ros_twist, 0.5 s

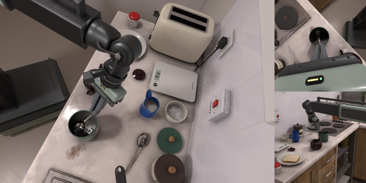R 347 -663 124, -41 -13 -90, -29 96 0, 7. Camera 293 -872 703, 34 33 -88, 87 -46 17

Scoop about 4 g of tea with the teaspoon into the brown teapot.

twist: {linear: {x: 0.068, y: 0.054, z: 0.049}, angular: {x: -0.11, y: 0.34, z: 0.00}}
gripper: {position: 0.000}
